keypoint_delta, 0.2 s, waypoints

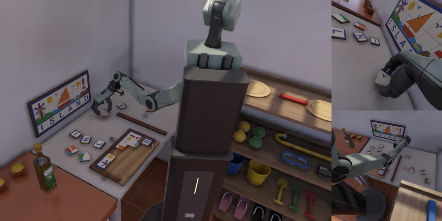R -333 1093 1440, -1 100 0, -93 -1 -36, 51, tips 19 20 149, 31 90 150, 8 90 150, -14 50 70. Base. Camera 1145, 5 59 81, 100 -8 0

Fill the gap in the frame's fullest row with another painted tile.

R533472422490501484510501515t501514498i499493499m500493498r500501498 B500500500
